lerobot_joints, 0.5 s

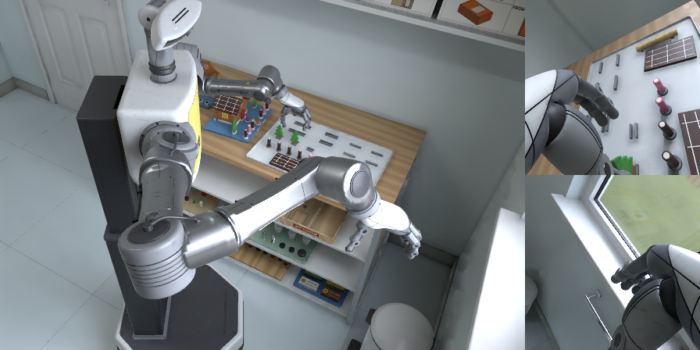R joints 78 108 -66 127 86 -61 46, 543 -443 496, 0 0 -100, 100 0 0, 104, tips 9 -10 133, 25 112 135, 7 113 135, -11 113 131. L joints -13 47 -1 126 36 -64 17, 467 439 129, 4 0 -100, -99 13 -4, 65, tips 12 -11 134, 25 -91 135, 6 -92 135, -11 -44 72. Torso joints 842. Base. Camera 251 -1039 1265, 5 72 -69, 100 -3 4
{"right_j1.pos": 78.2, "right_j2.pos": 107.6, "right_j3.pos": -65.8, "right_j4.pos": 127.5, "right_j5.pos": 85.7, "right_j6.pos": -61.2, "right_j7.pos": 45.7, "right_grip.pos": 100, "right_thumb_x.pos": 8.8, "right_thumb_y.pos": -9.9, "right_thumb_z.pos": 133.1, "right_index_x.pos": 24.9, "right_index_y.pos": 112.3, "right_index_z.pos": 134.9, "right_middle_x.pos": 6.5, "right_middle_y.pos": 112.7, "right_middle_z.pos": 135.3, "right_ring_x.pos": -11.4, "right_ring_y.pos": 113.1, "right_ring_z.pos": 131.3, "left_j1.pos": -13.2, "left_j2.pos": 47.1, "left_j3.pos": -1.0, "left_j4.pos": 126.5, "left_j5.pos": 36.0, "left_j6.pos": -64.1, "left_j7.pos": 17.1, "left_grip.pos": 63, "left_thumb_x.pos": 12.0, "left_thumb_y.pos": -10.5, "left_thumb_z.pos": 133.9, "left_index_x.pos": 25.3, "left_index_y.pos": -91.5, "left_index_z.pos": 135.5, "left_middle_x.pos": 6.4, "left_middle_y.pos": -91.7, "left_middle_z.pos": 135.3, "left_ring_x.pos": -10.6, "left_ring_y.pos": -43.6, "left_ring_z.pos": 71.6, "t1.pos": 841.9, "forward.pos": 0.0, "left.pos": 0.0, "turn_left.pos": 0.0}

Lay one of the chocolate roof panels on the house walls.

{"right_j1.pos": 78.2, "right_j2.pos": 107.7, "right_j3.pos": -65.8, "right_j4.pos": 127.5, "right_j5.pos": 85.8, "right_j6.pos": -61.1, "right_j7.pos": 45.7, "right_grip.pos": 100, "right_thumb_x.pos": 8.8, "right_thumb_y.pos": -9.9, "right_thumb_z.pos": 133.1, "right_index_x.pos": 24.9, "right_index_y.pos": 112.2, "right_index_z.pos": 134.9, "right_middle_x.pos": 6.5, "right_middle_y.pos": 112.7, "right_middle_z.pos": 135.4, "right_ring_x.pos": -11.4, "right_ring_y.pos": 113.1, "right_ring_z.pos": 131.4, "left_j1.pos": 4.1, "left_j2.pos": 44.7, "left_j3.pos": -15.3, "left_j4.pos": 116.9, "left_j5.pos": 39.0, "left_j6.pos": -64.0, "left_j7.pos": 9.9, "left_grip.pos": 63, "left_thumb_x.pos": 12.3, "left_thumb_y.pos": -10.2, "left_thumb_z.pos": 133.9, "left_index_x.pos": 25.4, "left_index_y.pos": -91.3, "left_index_z.pos": 135.5, "left_middle_x.pos": 6.4, "left_middle_y.pos": -92.1, "left_middle_z.pos": 135.3, "left_ring_x.pos": -10.6, "left_ring_y.pos": -43.6, "left_ring_z.pos": 71.9, "t1.pos": 841.9, "forward.pos": 0.0, "left.pos": 0.0, "turn_left.pos": 0.0}
